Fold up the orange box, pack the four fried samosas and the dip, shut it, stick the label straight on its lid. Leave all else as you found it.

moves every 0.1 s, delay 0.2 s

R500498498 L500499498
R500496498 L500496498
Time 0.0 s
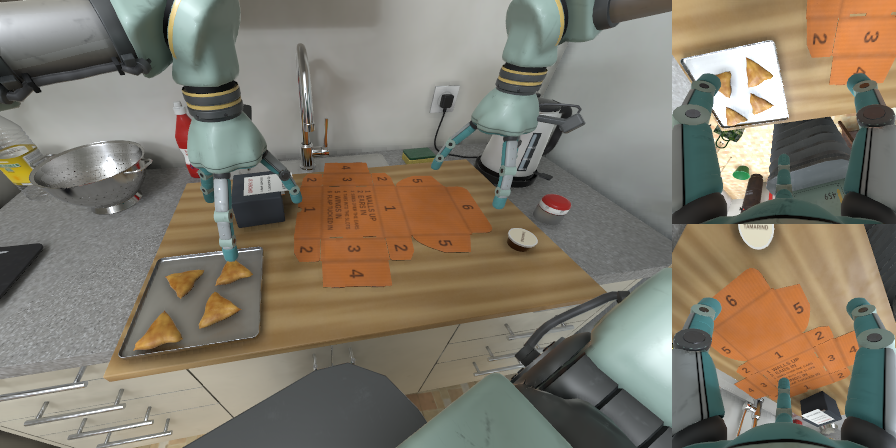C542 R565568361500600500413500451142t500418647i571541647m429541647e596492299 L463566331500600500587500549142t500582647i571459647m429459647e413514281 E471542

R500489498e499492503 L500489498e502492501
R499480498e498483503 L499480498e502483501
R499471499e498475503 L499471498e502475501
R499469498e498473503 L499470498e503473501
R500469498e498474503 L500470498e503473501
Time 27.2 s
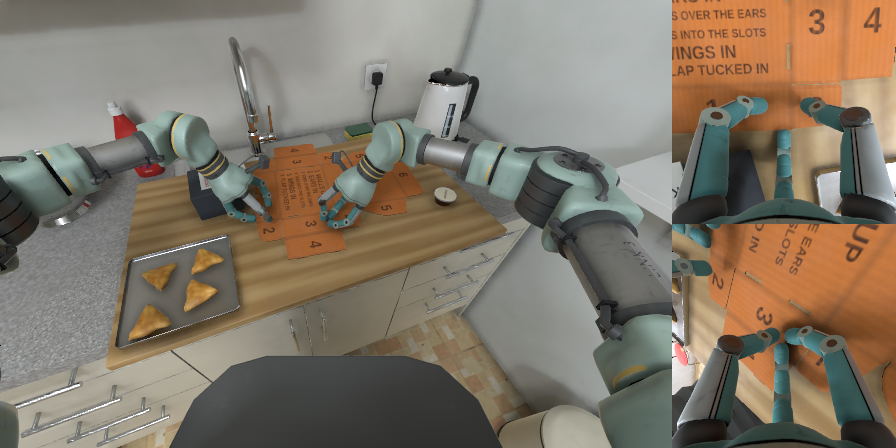C547 R494619367446584493583555512009t500486647i510505645m488504646e576561322 L452617370541591508561479424043t500530647i526485647m475485646e388557308 E500547

Ri507512505m498514503 L504501499m497498501
L505501499
Ri508512505m498514504
Ri508512505m498515504 L505501499
Lm498499502
Ri509513506 Lm499500502
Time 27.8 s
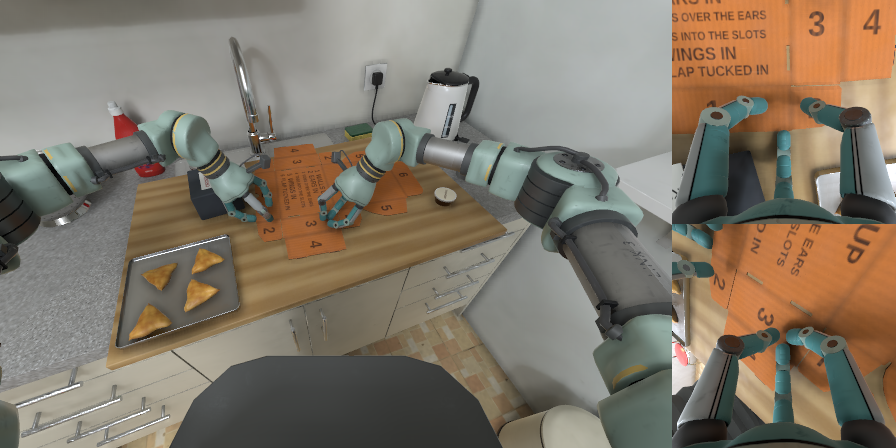C547 R494619367445584493583555512010t500486647i510506645m488505646e576561323 L452617370541591508561479424044t500530647i526485647m473484646e388556308 E500547

Rm497515504
Rm497516503
Ri510512505 Lm500501501
Rm496516503 L504502500
Ri510512505 L504500500500501499500
Ri511513505 L504497499501501498500m500501501
L503494499501500496500
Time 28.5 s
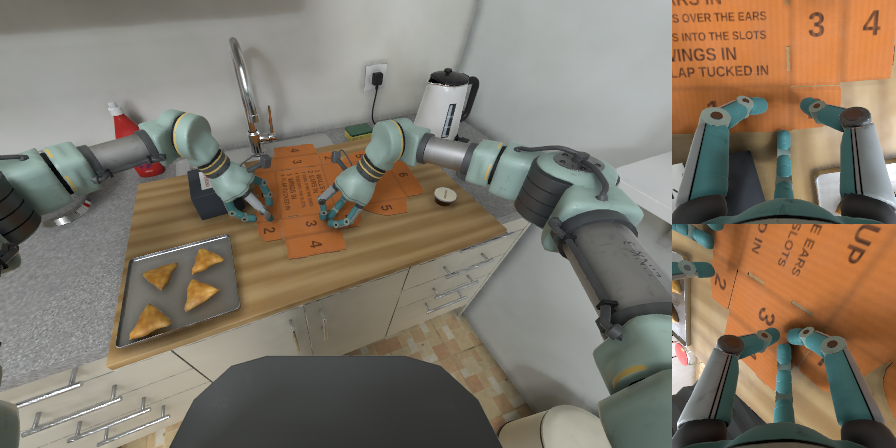C547 R494619367445583493583555512010t500486647i511507646m489506646e576561323 L453617371541591508561479424044t500530647i526485647m473484647e389556309 E500547

Rm495516504 L502493499501500494500m502502500
Ri512513506 L501494499
Lm505504498
Lm505504498
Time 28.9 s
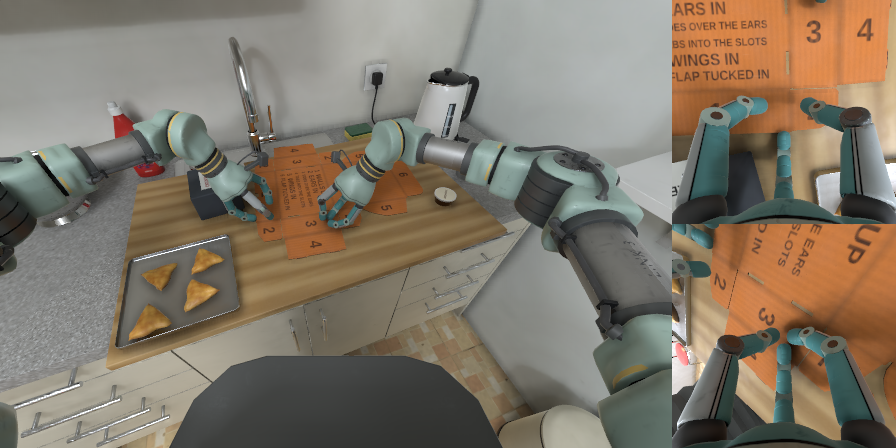C547 R493619367445583493583555512010t500486647i511507646m489506646e576561322 L453615370545589509560477423047t500530647i526485647m470483649e387557307 E500547

Ri513513506 Lm506504498
Rm494516504 Lm506504498
L503498500m507505497
L503496500500500498500
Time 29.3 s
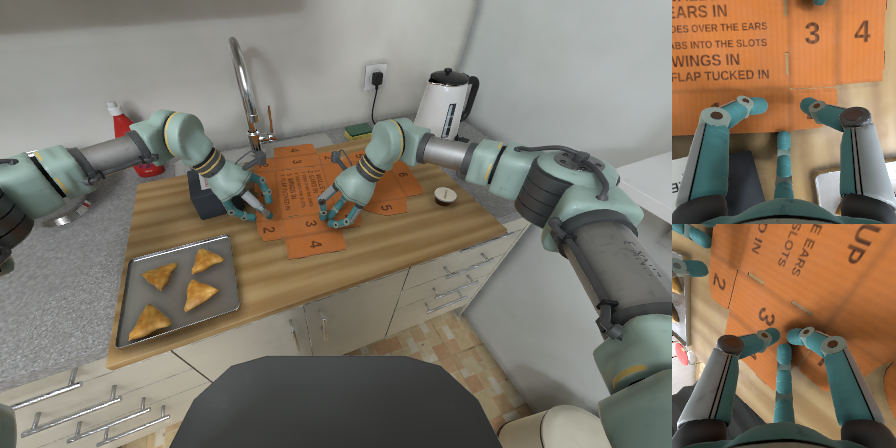C547 R493619367445583493583555512011t500486647i511507646m489507646e576561323 L453615370546588509559477423046t500530647i526485647m471483648e386557307 E500547

Ri514513506 L503493500501500496500m507505497
Rm493516504 L503490500501500494500m508506497
L504487500502500493500
Ri515513506 L507485501m509506497
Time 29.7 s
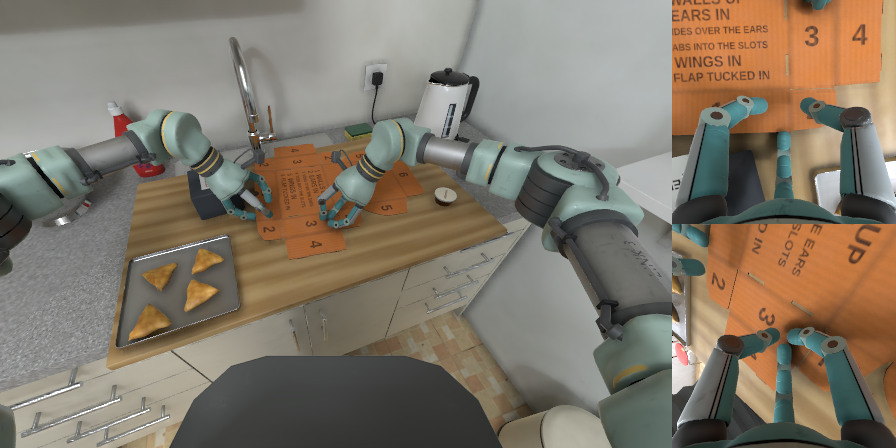C547 R494619367445583493583555512011t500486647i511507646m489507646e576561322 L453613370549587509559475423046t500530647i526485647m471483647e386557306 E500547

L510483501m509507497
Rm493516505 L512483502500500499500m500500501
Ri516513506m492516505 L515481503m496497502
L520483505499496502500m495496502
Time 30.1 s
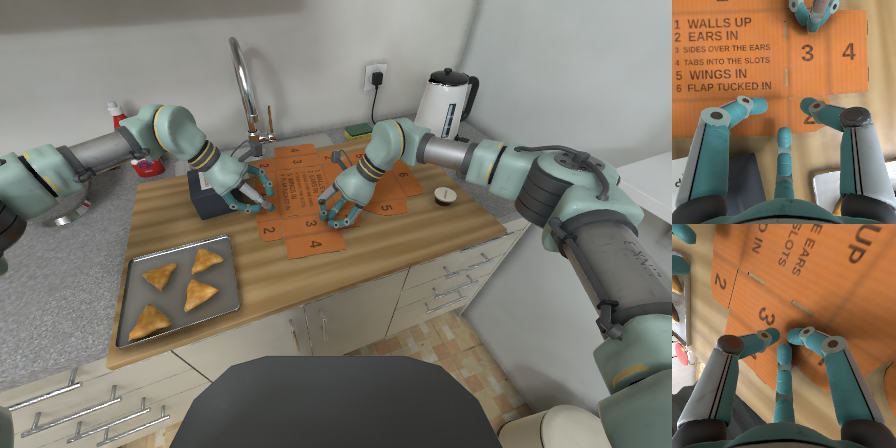C547 R493619367445583493583555512011t500486647i511507646m489507646e576561323 L455608371553584511558473423039t500530647i526485647m479489644e385557306 E500547

Rm491516505 L525486507499491505500
L530492508498487507500
L534498510497484508500
Rm490516505 L534507510497483508500
